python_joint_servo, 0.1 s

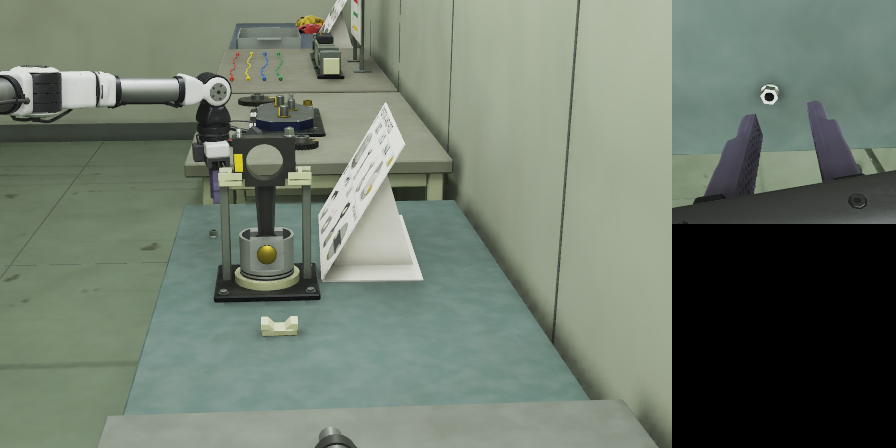R joints -78 85 92 52 93 85 15, 661 531 97, 1 0 -100, 19 -98 0, 35. Torso joints 667. Base. Camera 778 -1414 641, 7 95 -30, 100 -7 0
arm.servo_j([-1.355, 1.478, 1.603, 0.900, 1.622, 1.479, 0.264])
arm.gripper.move(0.035)
torso.move(0.667)
base.move(0.000, 0.000, 0.000)

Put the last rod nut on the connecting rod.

arm.servo_j([-1.347, 1.443, 1.617, 0.841, 1.635, 1.443, 0.181])
